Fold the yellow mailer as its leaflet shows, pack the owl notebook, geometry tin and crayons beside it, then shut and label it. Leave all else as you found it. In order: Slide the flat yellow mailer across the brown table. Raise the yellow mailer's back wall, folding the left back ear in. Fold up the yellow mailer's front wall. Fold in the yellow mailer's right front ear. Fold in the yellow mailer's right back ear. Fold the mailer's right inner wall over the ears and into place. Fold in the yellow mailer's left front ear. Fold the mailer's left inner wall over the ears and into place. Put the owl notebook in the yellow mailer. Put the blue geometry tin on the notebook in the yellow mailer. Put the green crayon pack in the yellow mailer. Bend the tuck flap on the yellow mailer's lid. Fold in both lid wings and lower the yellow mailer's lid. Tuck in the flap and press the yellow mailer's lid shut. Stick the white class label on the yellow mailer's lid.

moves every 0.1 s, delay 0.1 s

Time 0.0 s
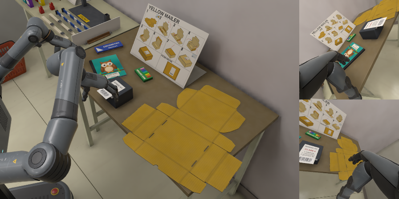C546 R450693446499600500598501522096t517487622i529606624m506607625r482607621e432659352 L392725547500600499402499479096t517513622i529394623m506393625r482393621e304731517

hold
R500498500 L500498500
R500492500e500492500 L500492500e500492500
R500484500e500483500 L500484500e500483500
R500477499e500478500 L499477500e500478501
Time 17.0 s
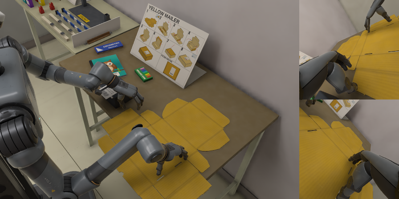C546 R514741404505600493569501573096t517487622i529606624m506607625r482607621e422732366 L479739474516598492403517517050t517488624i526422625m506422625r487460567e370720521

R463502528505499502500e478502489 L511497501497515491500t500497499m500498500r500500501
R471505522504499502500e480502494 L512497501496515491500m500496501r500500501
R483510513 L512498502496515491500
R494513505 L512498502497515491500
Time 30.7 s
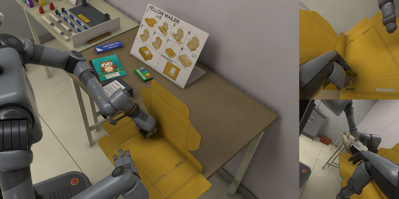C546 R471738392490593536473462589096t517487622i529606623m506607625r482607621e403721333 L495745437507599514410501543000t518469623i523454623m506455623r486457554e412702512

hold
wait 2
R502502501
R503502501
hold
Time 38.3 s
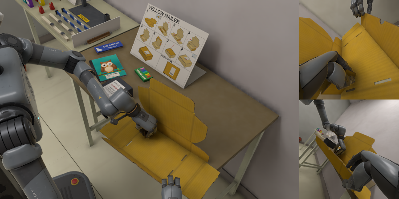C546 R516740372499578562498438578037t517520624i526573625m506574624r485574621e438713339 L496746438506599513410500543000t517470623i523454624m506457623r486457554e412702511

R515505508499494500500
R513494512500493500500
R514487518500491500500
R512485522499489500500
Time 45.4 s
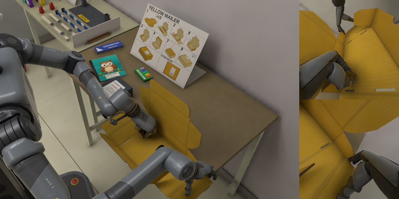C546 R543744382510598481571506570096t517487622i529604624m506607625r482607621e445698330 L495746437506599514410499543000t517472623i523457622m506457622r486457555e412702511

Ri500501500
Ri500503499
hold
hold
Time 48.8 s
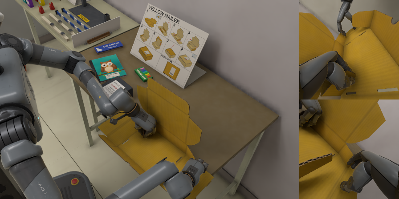C546 R537744390512597520549476584054t518514623i527586625m506584625r484587621e440700327 L495746438506599513409500542000t517472623i523456623m506458621r486457556e412702512

R494511504499482501500t497489500 L502503500
R493511504499482501500t497486500m500506501 L502503499
R493511504499481501500t497485500i501505500m500507501
R494511501500482501500t499485500i500502500m500503500
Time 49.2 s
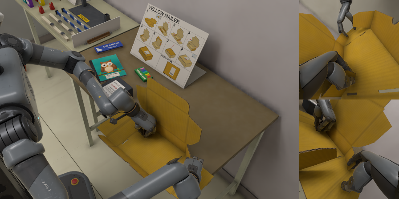C546 R534744392507597521525478594057t515512623i527586625m506586625r484587621e445699331 L495746438506599513409500542000t517472623i523455623m506458621r486457556e412703512

R495511499501483501500t500486499i500499500 Lt500487497i500505498
R495512497500483501500t501486499m500501499 L502505499
R495512497500484501500t501486499 L502509499
R496511497501488502500t502485499 L502512499
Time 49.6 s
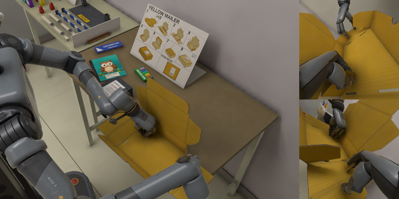C546 R532744392502598522501478598060t516510623i527586625m506588625r484587621e451698335 L495746438506599512409501542000t517472623i523455623m506458621r486457556e411703511

R498512498501494502500 L502516500
R501508497500502501500t502491500 L502518500
R503500497500510501500t501501500i500497500m500499500
R506493496502513501500t502509500i500494500m500497500
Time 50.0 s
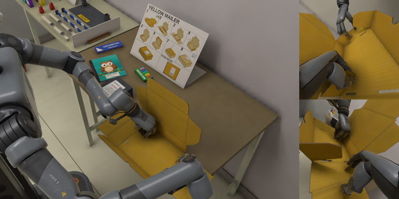C546 R531744392500598521499479598065t516505624i527587625m506587624r484587621e450698334 L495746438506599513409500542000t516472623i523455623m506458621r486457556e412703511

R507489496503513500500t501516500i499492500m500496500
R505493493504510500500t500499500i500502500m500500501 L502517502
R503500486507508500500m500502500
R503504485507505500500
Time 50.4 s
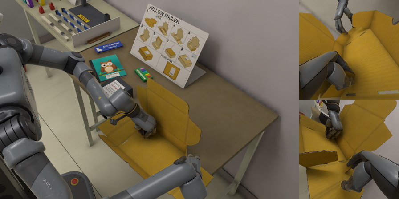C546 R532739389504597525516474595054t517513624i527583625m506585625r484587621e444698329 L495746438506599513410500543000t515472623i523455623m506458621r486457556e412703511

L502517502
hold
R503503501500500501500 L501517503
R503503501
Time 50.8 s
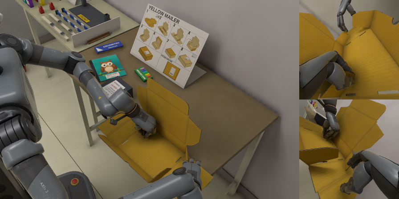C546 R532740386506595530519469593061t517508624i527586625m506586624r484587621e443699329 L495746438506599513410500543000t515472623i523455623m506458621r486457556e412703511

L502517502
hold
L503502500
hold
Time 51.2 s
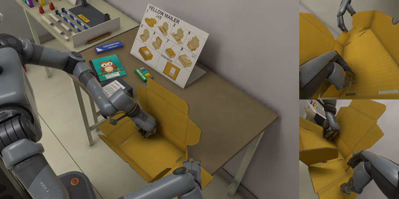C546 R532740386505595530520469593062t517508623i527586625m506586624r484587621e443699329 L495746438505599513409499542000t516471623i523455623m506458622r486457556e412702511

hold
hold
L499502501500500500500
hold
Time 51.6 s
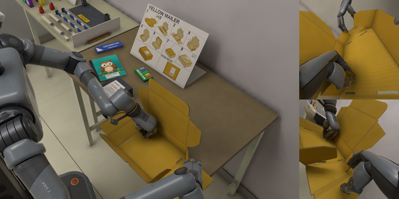C546 R533740386505595530520470593062t517508623i527586625m506587624r484587621e443699329 L496746438506599513409500542000t516471623i523455623m506457622r486457556e412703511

hold
hold
hold
R499502490504502500500 L499507501
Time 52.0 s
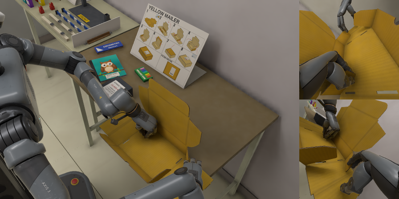C546 R533740386505595530520470593062t517508623i527586625m506587624r484587621e443699329 L496746438505599513409499542000t516471623i523455623m506457622r486457556e412703511

R498505481508504500500 L499511502
R498506480508504500500 L499514502500500500500
R499505481507503500500 L500517503
R499507475510505500500 L500518503
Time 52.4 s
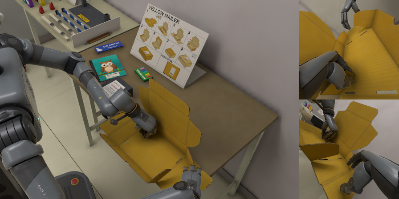C546 R531742378507591540524459588062t517508623i527586625m506587624r484587621e439702327 L496746438506599513410500543000t515471623i523455623m506457622r486457556e412703511

R499510467514507500500
R499513461516507500500
R498516460516507501500t499492500
R498517461515508501500t498486500
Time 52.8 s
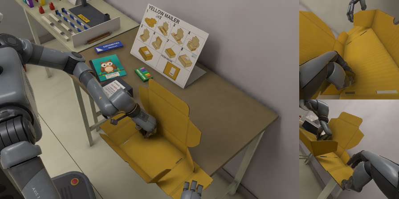C546 R530743363514579560533440573047t519522622i527586625m506587624r484587621e435706328 L496746438506599513410500543000t515471623i523455623m506457622r486457556e412703510

R498518461515508501500t497479501
R499512467514507500500t499493500 L500517503
R500508475511505500500t500501500
R501505487506502500500
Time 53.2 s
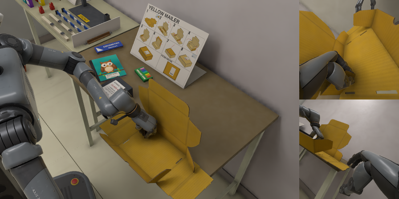C546 R529748348521565573540426555065t516505623i527586625m506587624r484587621e437707330 L496746438506599513409500543000t515471623i523455623m506457622r486457556e412703511

hold
R502502500500500501500
hold
R504501502499500501500t500504500i500497500m500497500r500497500
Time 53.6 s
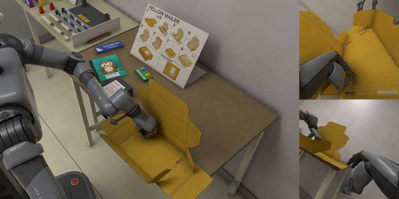C546 R529748348521564574540425553063t517507623i527586625m506587624r484587621e438706331 L496746438506599513409500542000t515471623i523455623m506457622r486457556e412703510

R511494512493497501500t500509500i499492500m500492500r501492500 L500518503
R517487523487495501500t500513500i499488500m500488500r501488500e502493495 L500519503
R521484530484494501500t500512500i499488500m500488500r501488500e507489495
R523484532483493501500t500510500i499488500m500488500r501488500e513487499
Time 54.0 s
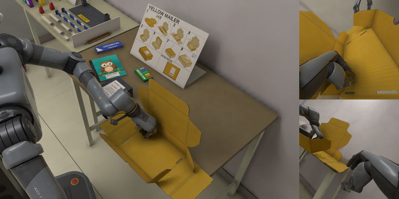C546 R534743356516576564537436567040t517519623i526575625m506575624r485575621e440703330 L496746438506599513409500543000t515471623i523455623m506457622r486457556e412703510

R524484533483492501500t500509500i499488500m500488500r501488500
R523486535483492501500t500509500i499494500m500493500r500495500
R519491540486491498500t500507500i500495500m500495500r500495500
R515497544490490496500t500503500m500497500r500497500
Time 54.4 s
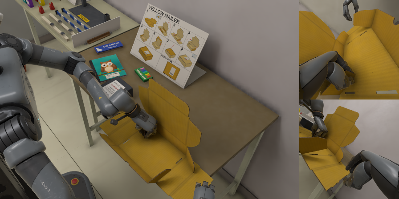C546 R542737371509589545526454585019t517529624i525565625m506565625r486566621e449698333 L496746438506599513409500543000t515471623i523455623m506457622r486457556e412703510

R512502545493490495500i500499500m500499500
R510505544495490494500t500503499i500497499m500498500
R508506540496490494500t500501500i500499500m500499500
R506506534497491495500t500502500i500498500
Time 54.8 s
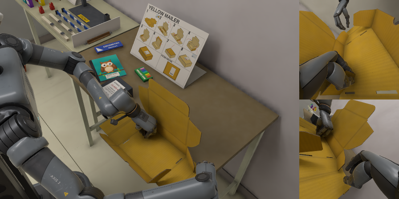C546 R546738388510592539511460591015t517531623i525562624m506563625r486563621e454698340 L496746438506599513409500543000t515471623i523455623m506457622r486457556e412703510

R502505523498493496500t501506499i500497499m500498499
R496505511499495496500t500500501i500501500m500501500
R487505502499494495500t500499500m500501500
R479506497498492494500e485505481
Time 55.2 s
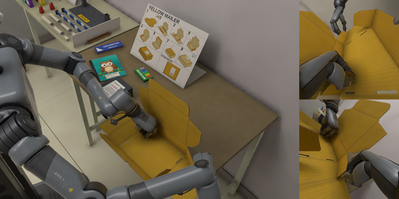C546 R543739396513592537496463593013t517533624i525562625m506562624r486563621e455700343 L496746437506599513409500543000t515471623i523455623m506457622r486457556e412703510

R475505499497490494500
R474503504495489495500t500499500
R474503511492491497500
R474503517490495499500 L500520504
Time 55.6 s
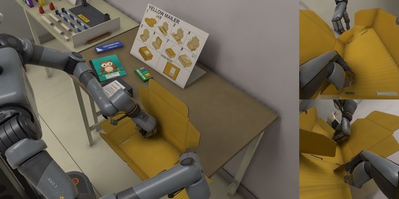C546 R533739396517593533482470594013t517531623i525560624m506563624r486563621e449701336 L496746437505599513410499543000t515472623i523455623m506457622r486457556e412703510

R478504518491504501500
R483504518494513500500i500505501
R488504515499517500500
R493504513505517500500
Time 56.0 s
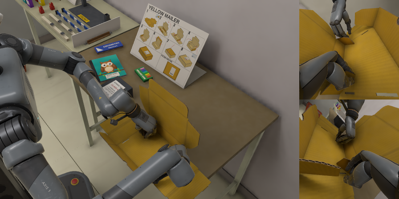C546 R523740403521596521496479598014t517531623i525563625m506561624r486563621e440702328 L495746437505599513410499543000t514472623i523455623m506457622r486457556e412703510

R497503511507517500500i500499500m500503501
R498504509507517500500m500502501
R499504509507517499500m500502501
R499504510507517498500m500502501
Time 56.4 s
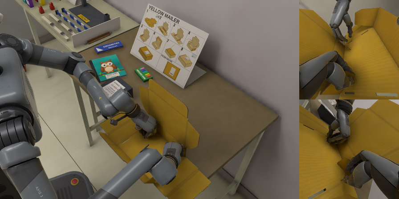C546 R521740407527593525521469593014t517531623i525562625m506562625r486563621e431707326 L495746437505599513410499543000t514472623i523455623m506457622r486457556e412703510

R499504510507517497500
R499504509508517497500
R500504509508517497500
R501504510507517497500
